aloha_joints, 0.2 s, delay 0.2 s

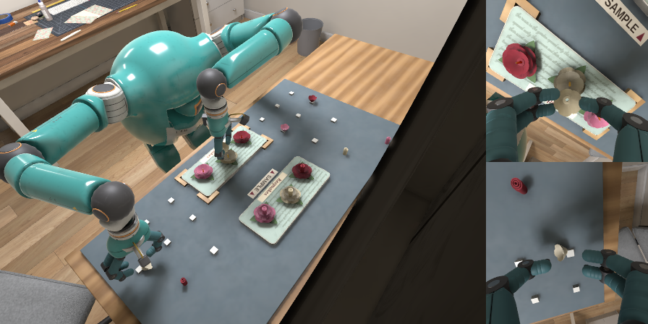R joints 125 86 -83 87 97 -100 115, 556 -405 49, 0 -15 -99, 4 -99 15, 40, tips 0 -29 129, 12 28 131, -12 28 130. L joints 147 40 -87 97 -62 86 40, 424 -45 68, -3 2 -100, 68 -73 -3, 27, tips 0 24 130, 12 -17 130, -12 -23 130. Torso joints 320. Base. Camera 947 -353 715, -52 37 -77, 65 76 -7
[2.559, 0.691, -1.516, 1.697, -1.077, 1.498, 0.693, 0.22, 0.000, 0.024, 0.130, 0.012, -0.017, 0.130, -0.012, -0.023, 0.130, 2.189, 1.509, -1.440, 1.515, 1.687, -1.740, 2.011, 0.32, 0.000, -0.029, 0.129, 0.012, 0.028, 0.131, -0.012, 0.028, 0.130, 0.320, 0.000, 0.000, 0.000]

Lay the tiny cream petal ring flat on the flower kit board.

[2.608, 0.692, -1.556, 1.787, -1.194, 1.467, 0.789, 0.20, 0.000, 0.023, 0.129, 0.012, -0.015, 0.130, -0.012, -0.022, 0.130, 2.143, 1.507, -1.446, 1.523, 1.673, -1.689, 2.011, 0.22, 0.000, -0.023, 0.129, 0.012, 0.020, 0.131, -0.012, 0.020, 0.130, 0.320, 0.000, 0.000, 0.000]
